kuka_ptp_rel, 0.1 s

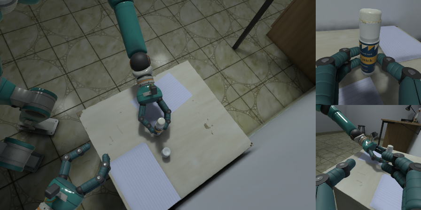R joints 47 75 -22 129 142 -15 0, 488 -73 137, 32 94 -8, 94 -30 18, 46, tips 0 -32 146, 12 31 146, -12 31 146. L joints 94 75 -76 104 -129 -9 -71, 642 79 41, 49 -82 -28, -86 -51 -2, 27, tips 0 22 146, 12 -21 147, -12 -21 147. Torso joints 123. Camera 596 -146 697, 4 42 -91, 97 21 14

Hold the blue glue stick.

R: PTP_REL {A1 -0.26, A2 -0.28, A3 0.54, A4 0.13, A5 -1.19, A6 -0.14, A7 12.68}
R: GRIP(46.2)
L: PTP_REL {A1 0.23, A2 0.10, A3 -0.28, A4 -0.02, A5 0.09, A6 -0.40, A7 0.41}
L: GRIP(8.6)
L: SET_thumb({thumb_x 0.0, thumb_y -11.9, thumb_z -5.8})
L: SET_index({index_x 0.0, index_y 8.2, index_z -3.9})
L: SET_middle({middle_x 0.0, middle_y 9.1, middle_z -3.9})
